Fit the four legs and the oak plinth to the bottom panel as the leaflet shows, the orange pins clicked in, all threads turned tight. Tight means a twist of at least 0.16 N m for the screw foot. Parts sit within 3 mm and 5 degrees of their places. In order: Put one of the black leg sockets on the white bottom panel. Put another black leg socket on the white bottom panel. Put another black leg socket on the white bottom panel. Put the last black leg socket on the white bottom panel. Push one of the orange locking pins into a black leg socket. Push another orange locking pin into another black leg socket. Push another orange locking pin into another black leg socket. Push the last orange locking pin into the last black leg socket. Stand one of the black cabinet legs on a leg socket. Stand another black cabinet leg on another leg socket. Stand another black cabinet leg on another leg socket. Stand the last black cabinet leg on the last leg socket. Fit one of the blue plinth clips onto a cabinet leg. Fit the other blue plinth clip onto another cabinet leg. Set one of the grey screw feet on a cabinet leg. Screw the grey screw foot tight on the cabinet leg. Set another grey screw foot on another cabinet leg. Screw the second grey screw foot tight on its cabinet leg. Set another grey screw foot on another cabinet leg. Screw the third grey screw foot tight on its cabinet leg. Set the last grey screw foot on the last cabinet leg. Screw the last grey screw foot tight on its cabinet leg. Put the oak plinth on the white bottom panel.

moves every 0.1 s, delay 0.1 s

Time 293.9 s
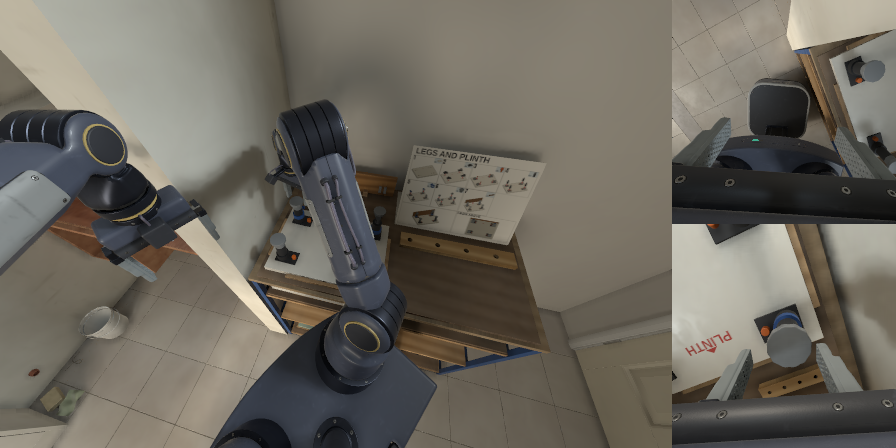C552 R465645390499600500413500549066e490547327 L426593303500600500569500573110e426533224 E454552

R557499507500464499500
R561501507500461499500
R560501507500461500500
R561504506500458500500
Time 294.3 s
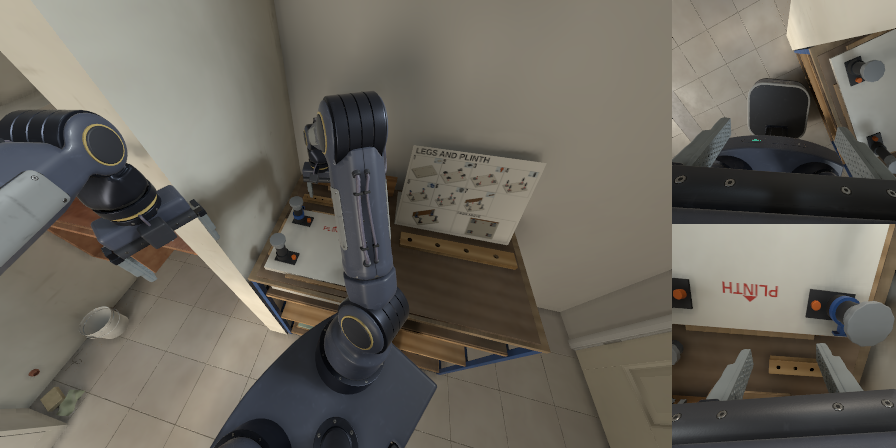C552 R488644394500600500400500500066e505544329 L426593303500600500569500573110e426533224 E454552

R559506505500456500500
R559508505501453500500
R560509504501450500500
R559511503501449499500
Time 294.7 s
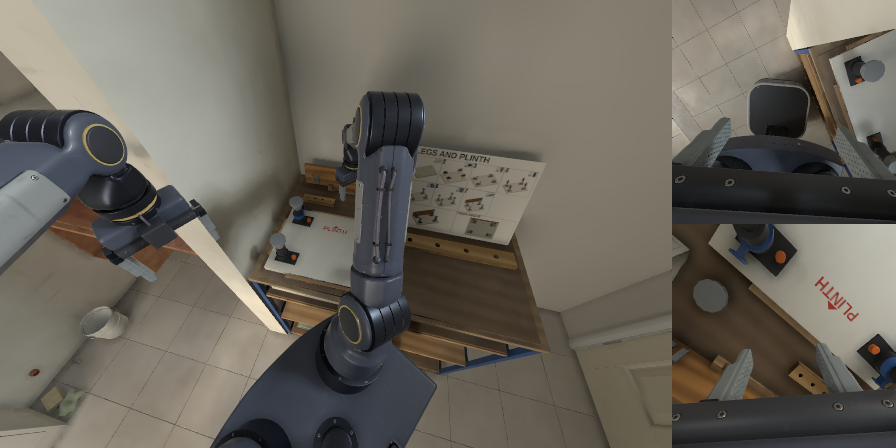C552 R515647397499600500421499438066e519545332 L426593303500600500569500573110e426533224 E454552

R556512503501450499500
R543511501500460500500
R529507500500472500500
R515503499501485499500
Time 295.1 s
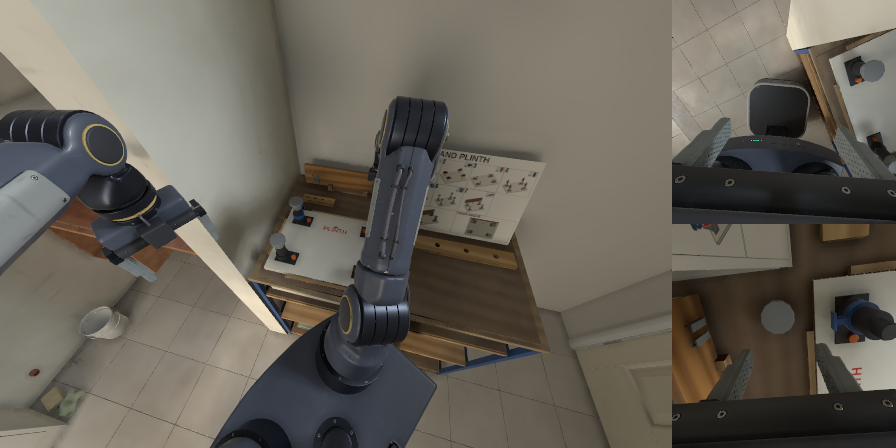C552 R537653398499600500479499402066e528549335 L426593303500600500569500573110e426533224 E454552

R504500499501495499500
hold
hold
R500509499
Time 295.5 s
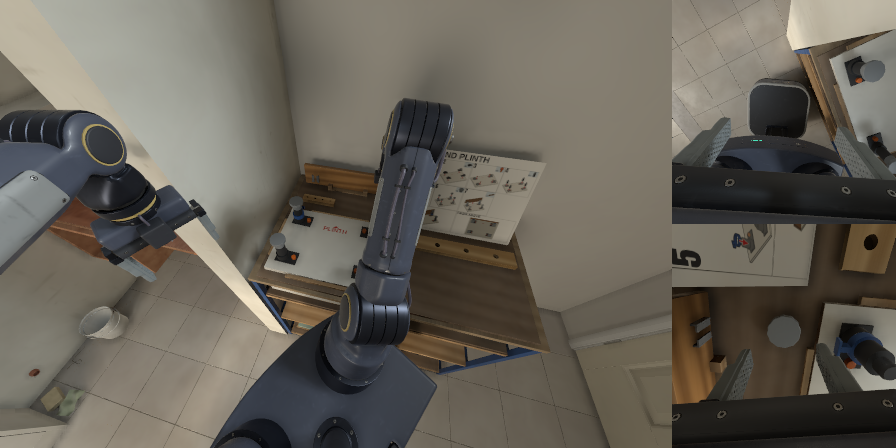C552 R541654399500600500494500400066e530550335 L426593303500600500569500573110e426533224 E454552

R500520499
R500529498
R500530498
R500527499
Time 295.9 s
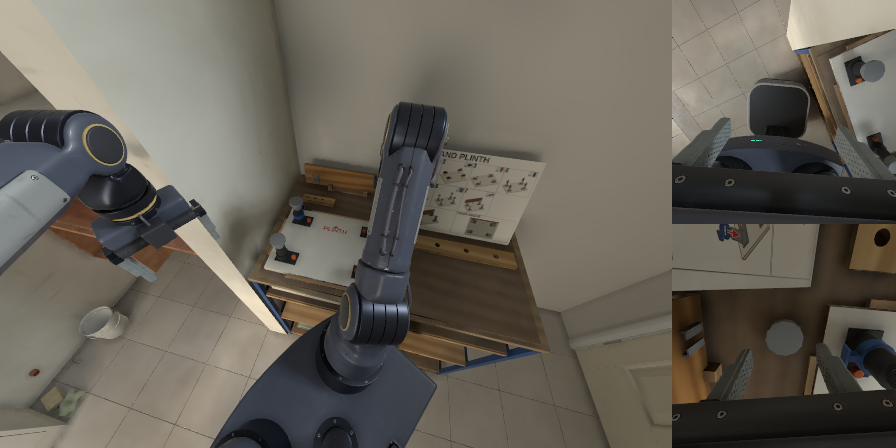C552 R541662399500600500493500400066e530553339 L426593303500600500569500573110e426533224 E454552

R500521499
R499517499
R499515498
R500508499
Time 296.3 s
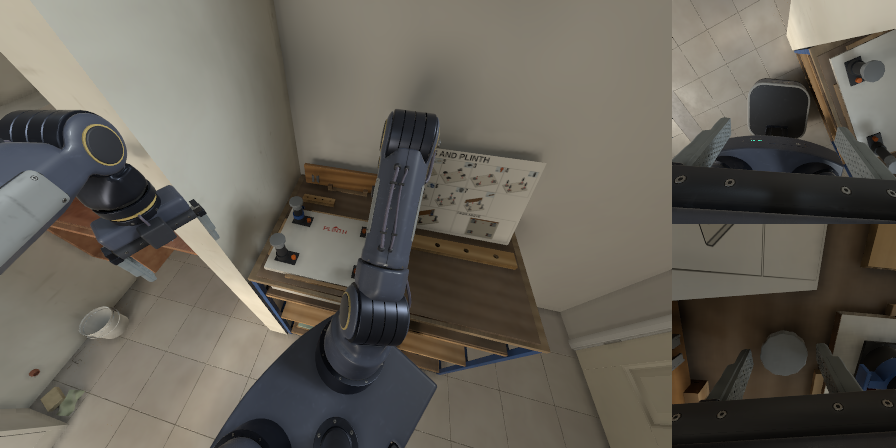C552 R541672399500600500493500400066e530558344 L426593303500600500569500573110e426533224 E454552

hold
hold
R501499499500501500477
hold
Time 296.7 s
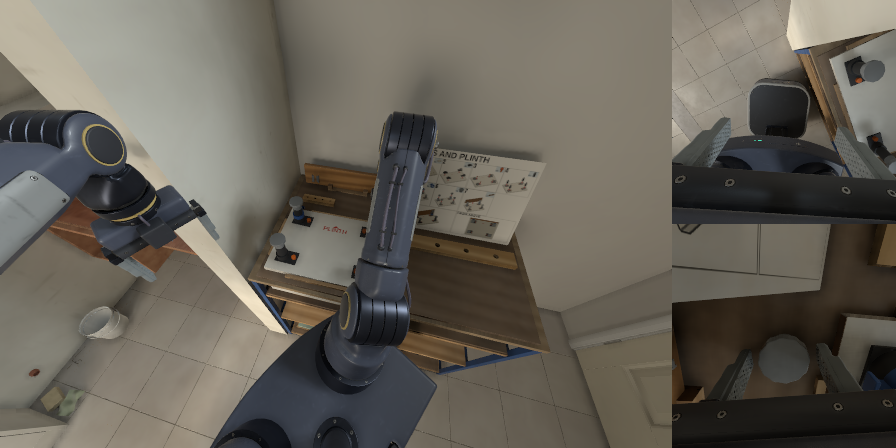C552 R541675399500600500493500400066e530559345 L426593303500600500569500573110e426533224 E454552

R500499498500500500500
hold
hold
hold
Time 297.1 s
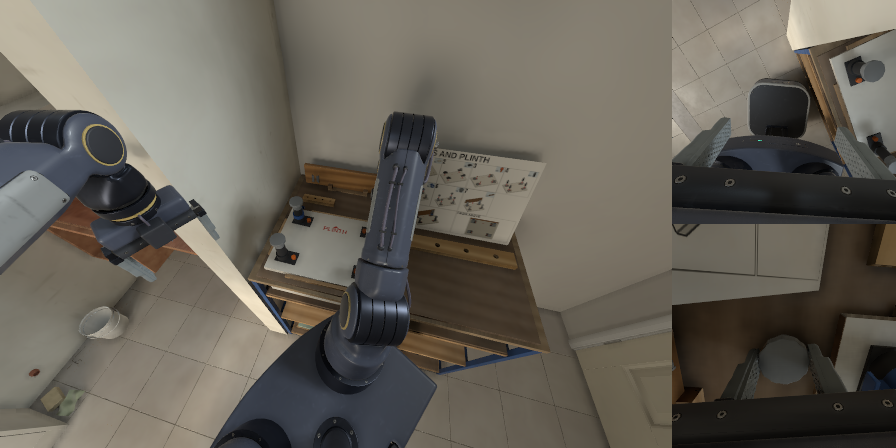C552 R541675399500600500493500400048e530559345 L426593303500600500569500573110e426533224 E454552

hold
R500499499500500500493
R500499499500500500504
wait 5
R500489499
R500478498500499500500
R498471492500493500500
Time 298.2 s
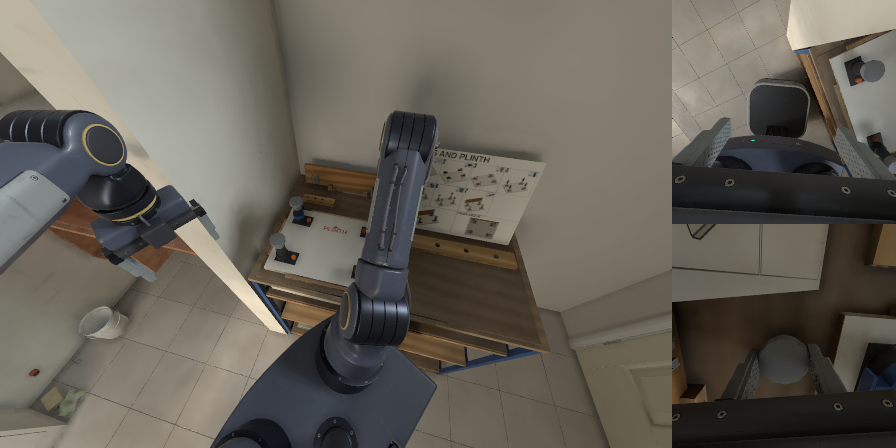C552 R541672399500600500493500400048e530559344 L426593303500600500569500573110e426533224 E454552

R495468486500485500500
R491462479500476500500
R489458472500469500500
R488459468500463500500
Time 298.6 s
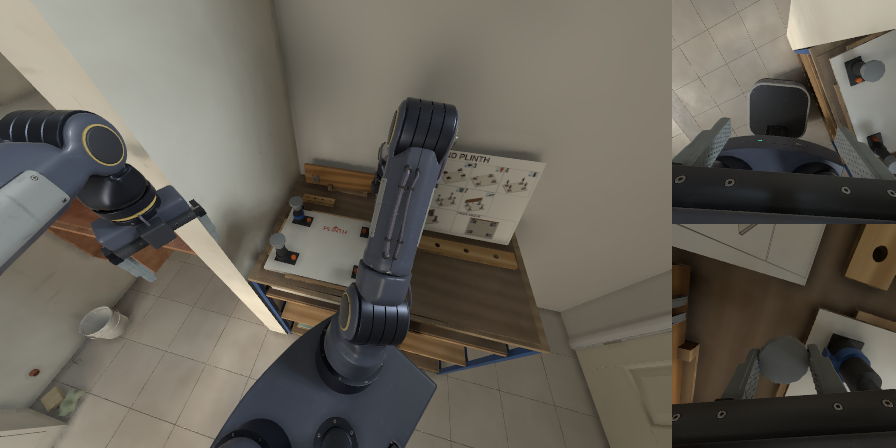C552 R538657392500600500521500402048e531549334 L426593303500600500569500573110e426533224 E454552

R488463465499459500500
R488472460499458500500
R489483458500460500500
R491493464500467500500
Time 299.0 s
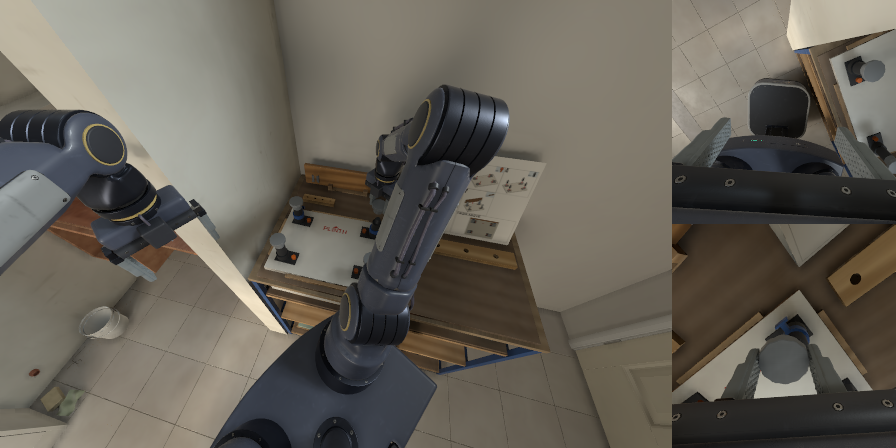C552 R533643376500600500573500432048e534538316 L426593303500600500569500573110e426533224 E454552

R494498474499476500500
R497500486499487500500
hold
R500499498
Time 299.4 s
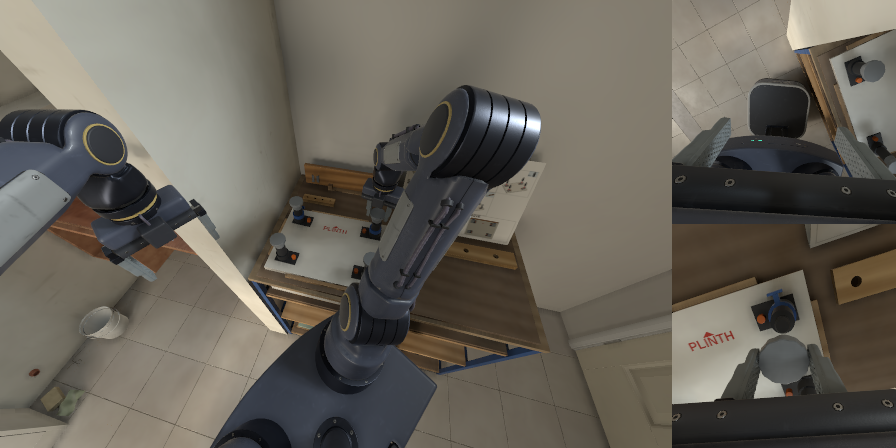C552 R531642368500600500590500457048e535535306 L426593303500600500569500573110e426533225 E454552

hold
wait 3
R501499498
hold
hold
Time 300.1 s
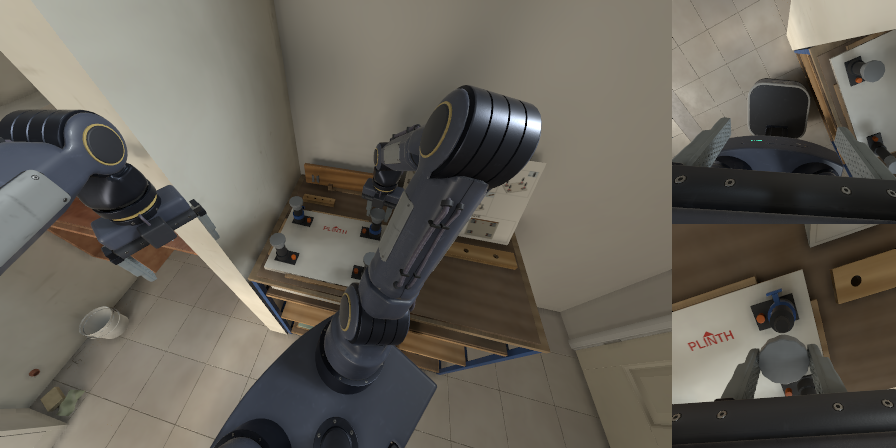C552 R531642367500600500590500456048e535535306 L426593303500600500569500573110e426533225 E454552

hold
R503500506
R506501512
R505504510
R503507506501500500500
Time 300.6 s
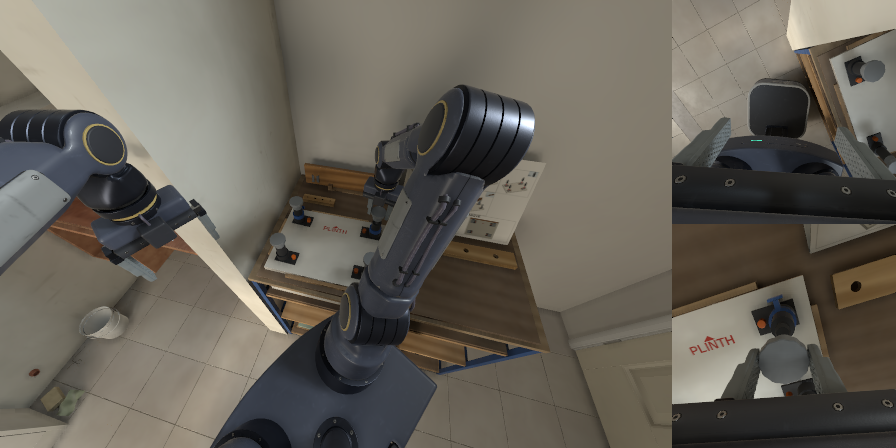C552 R533643370500600499590500456048e535536309 L426593303500600500569500573110e426533225 E454552

R502508502
R501508500
R500508498
R500507498
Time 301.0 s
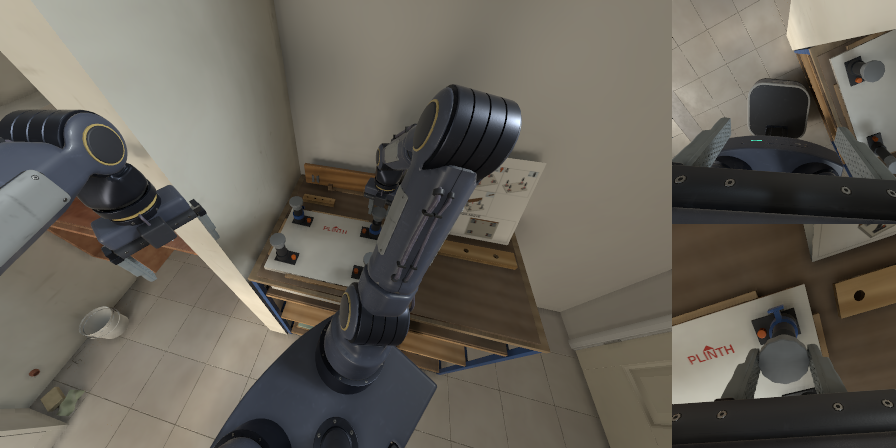C552 R534647372500600500590500456048e535537312 L426593303500600500569500573110e426533225 E454552

hold
R500500499
hold
hold
R500500499500524501500
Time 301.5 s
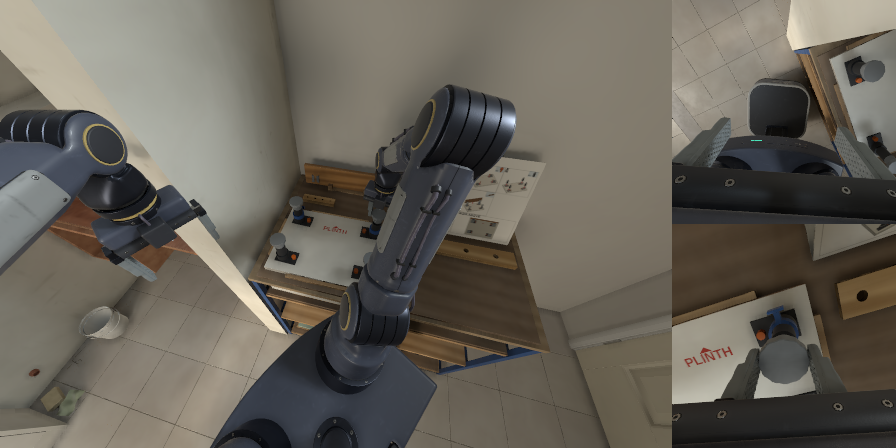C552 R534649372500600500590500456048e535538314 L426593303500600500569500573110e426533225 E454552

R500500499500548501500
R499500499500557500500
R499500499500559500500
R499500499501559500500
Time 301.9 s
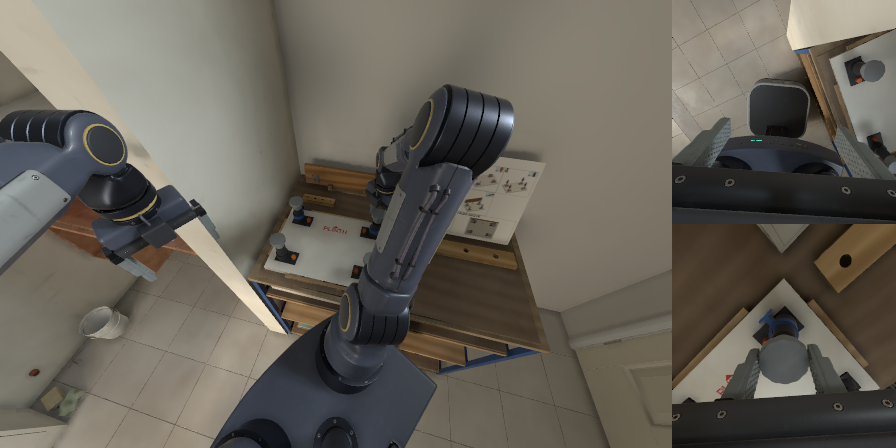C552 R534649372500600500553500415048e534538314 L426593303500600500569500573110e426533225 E454552

R500500499501558501500
R500500499501558501500
R500500499500557501500
R499500499500559500500
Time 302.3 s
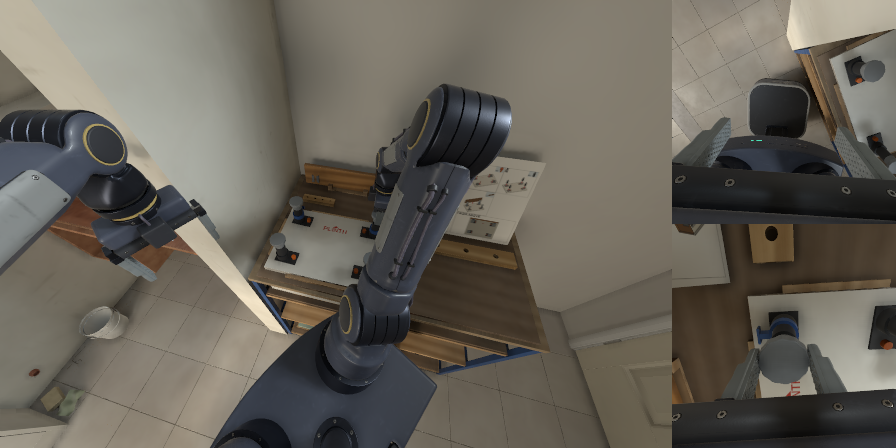C552 R534649372500600500469500405048e533537314 L426593303500600500569500573110e426533225 E454552

R500500499500558500500
R500500499500557501500
R500500499500558501500
R500500499500558500500
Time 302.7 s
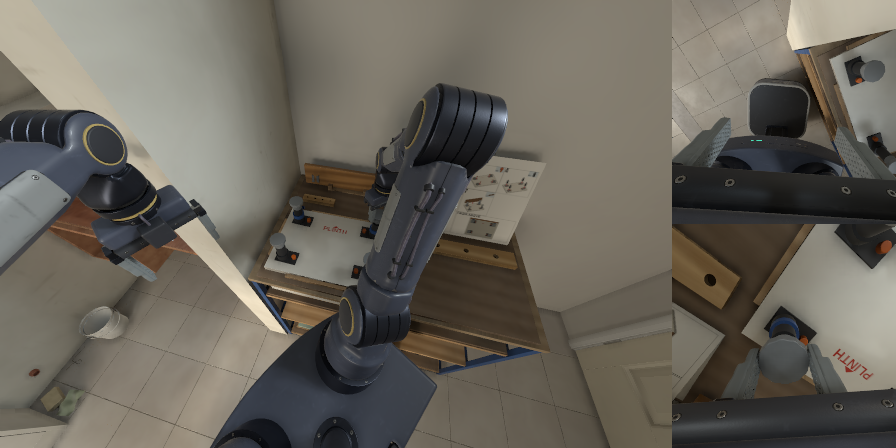C552 R534649372500600500407500463048e532537314 L426593303500600500569500573110e426533225 E454552

R499500499500557500500
R500500499500558501500
R500500499500557501500
R499500499500558501500
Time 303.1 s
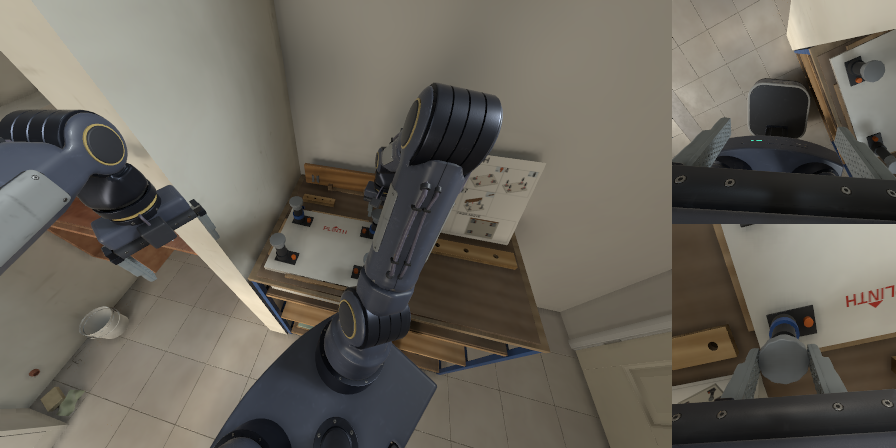C552 R534649372500600500412500547048e531537315 L426593303500600500569500573110e426533225 E454552

R499500498501558500500
R499500498501557500500
R500500499501557501500
R500500499500558501500
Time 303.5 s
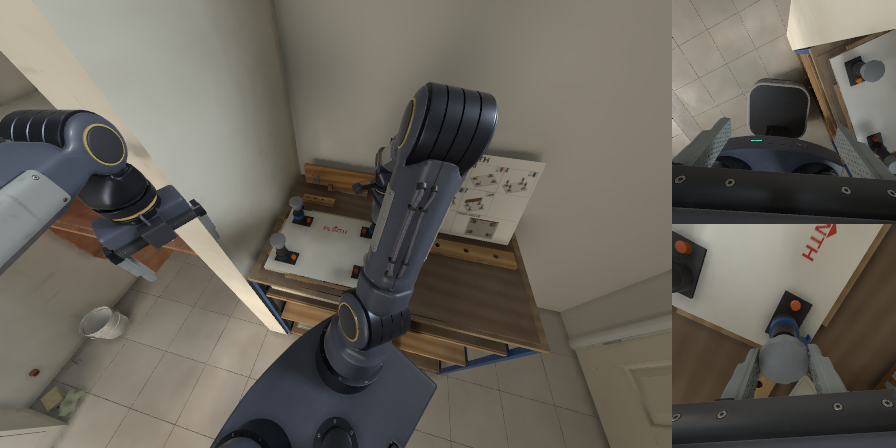C552 R534649372501600500479500598048e530537315 L426593303500600500569500573110e426533225 E454552

R499500499500557501500
R499500499501558500500
R500500499501557500500
R500500499500558501500
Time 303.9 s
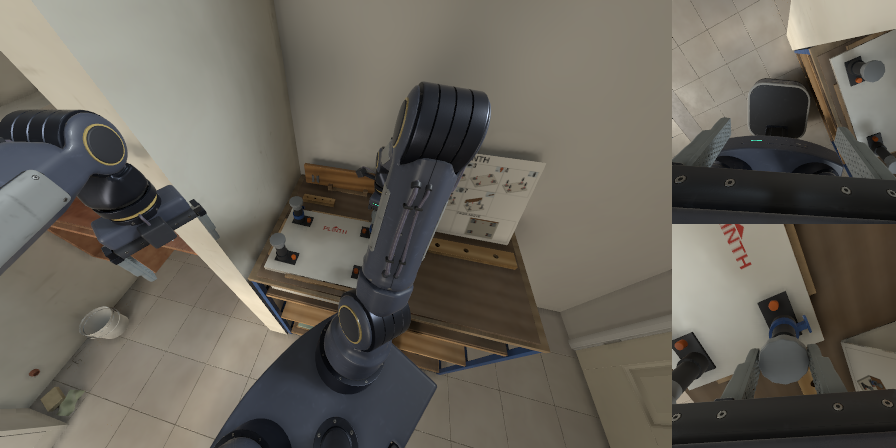C552 R534649372500600500561500579048e528537315 L426593303500600500569500573110e426533225 E454552

R500500499500554501510
R499500499500533500509
R499500498500512500500
hold
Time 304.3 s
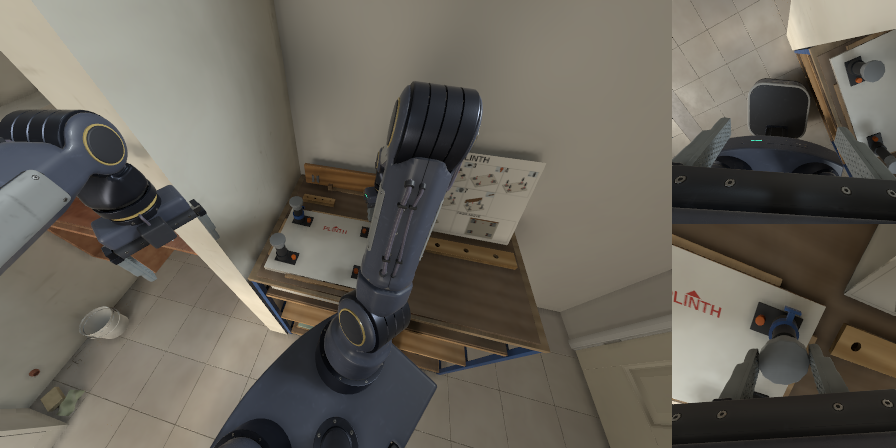C552 R533649372500600500598500519058e526537316 L426593303500600500569500573110e426533225 E454552

R501499498500496500500
R501498499501475500500
R500497499501453500500
R500497499500443500500
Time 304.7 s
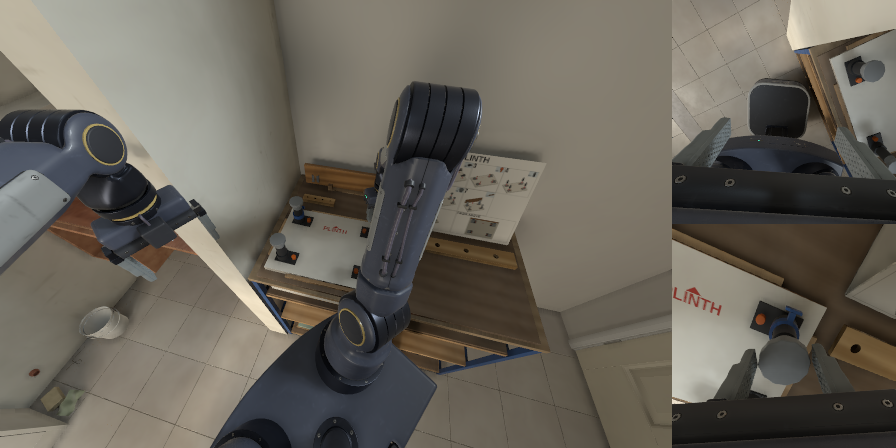C552 R534649372499600500595500533057e527537315 L426593303500600500569500573110e426533224 E454552

R500499499500442499500
R500499499501442500500
R500499498500440500500
R500499498500441500500
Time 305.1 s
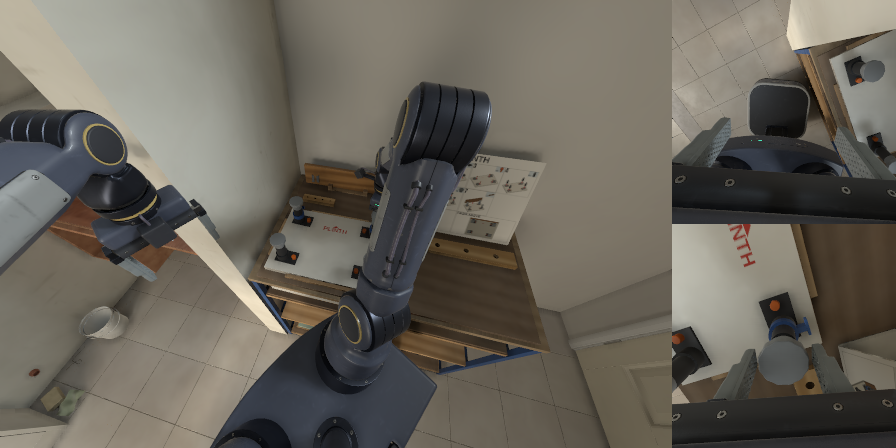C552 R533649372500600500536500593057e529537315 L426593303500600500569500573110e426533224 E454552

R500499499501441500500
R500499499501442500500
R500499498500441499500
R500499499500441499500
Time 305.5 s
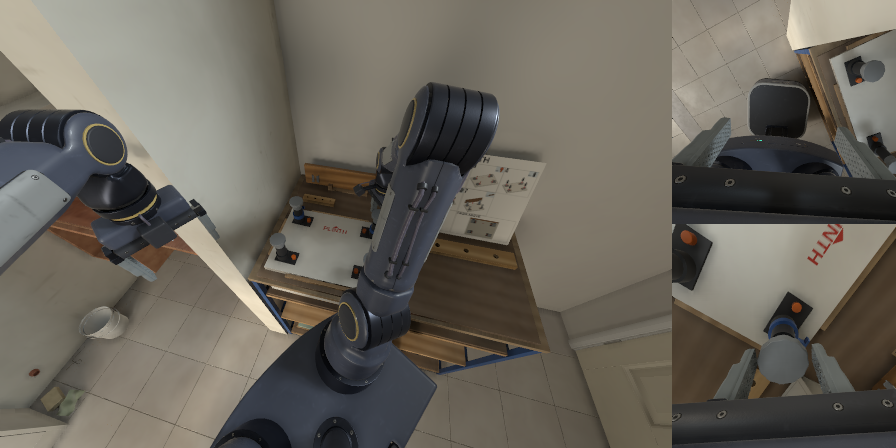C552 R533649372499600500450499587057e530537314 L426593303500600500569500573110e426533225 E454552

R500499499500441500500
R501498498500441500500
R500498498500441500500
R500499499500441500500
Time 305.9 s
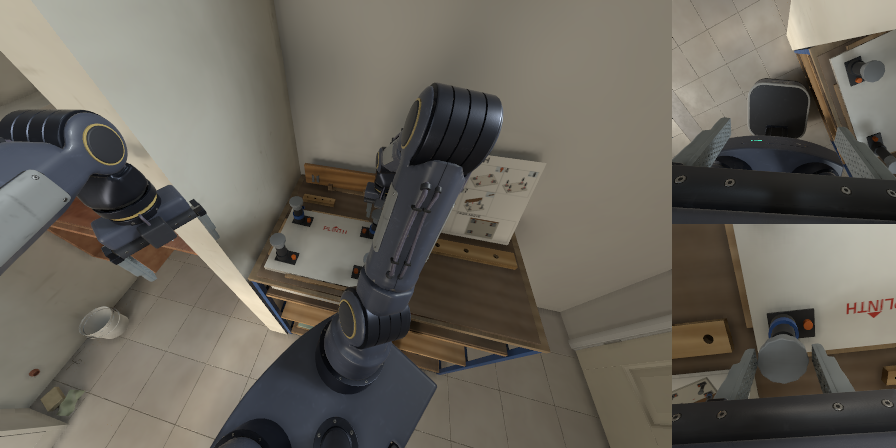C552 R534649372500600500401500516057e532537314 L426593303500600500569500573110e426533224 E454552

R500500499501442500500
R500499498501442500500
R500498498500442499500
R500499499500440499500
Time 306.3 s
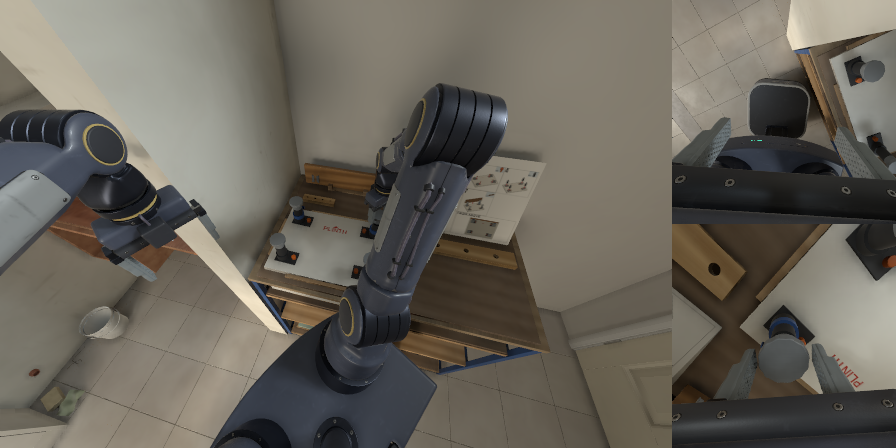C552 R533649372499600500425500434057e533537314 L426593303500600500569500573110e426533225 E454552

R500499499500440500500
R500499498501442500500
R500499498501442500500
R500499498500441500500
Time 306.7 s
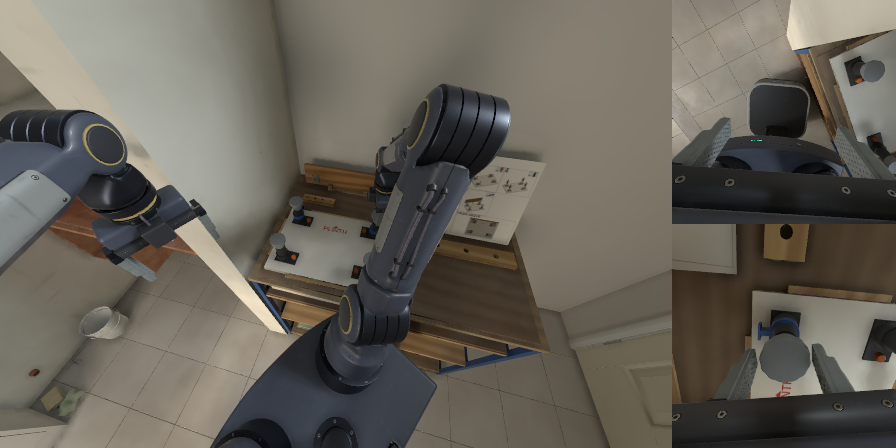C552 R533649372500600500505500400057e533537314 L426593303500600500569500573110e426533225 E454552

R501499499500445500487
R500499499501466500500
R500499499501488500500
R500498498500498500500
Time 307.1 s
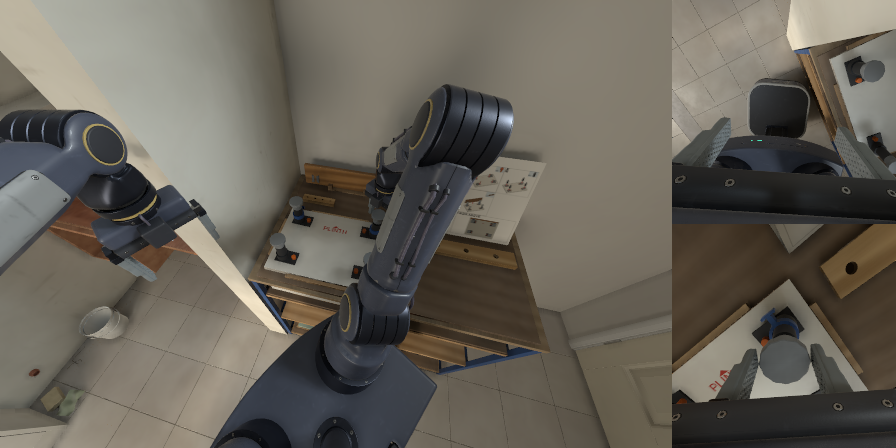C552 R533649372500600500571500429049e534537314 L426593303500600500569500573110e426533225 E454552

R500499498500505500493
R500499499500525500500
R500499499500547500500
R500500499500557500500
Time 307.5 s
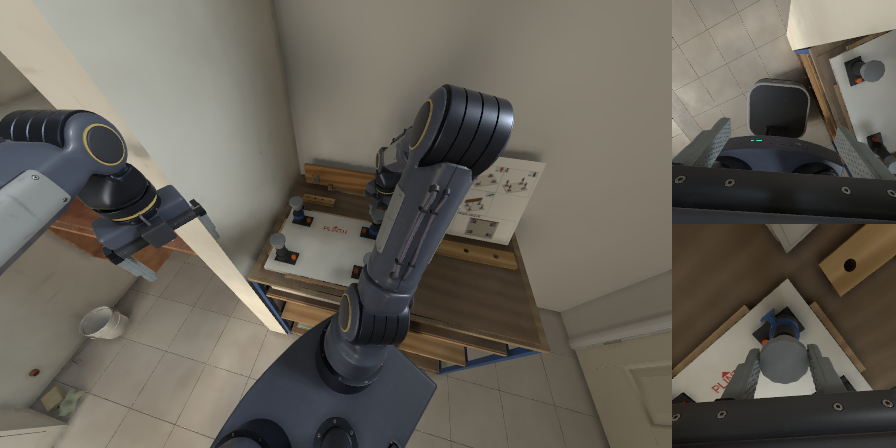C552 R533649372500600500560500420048e534537314 L426593303500600500569500573110e426533225 E454552

R500500498500559500500
R500499498500558500500
R500499499500559501500
R499499499500558501500
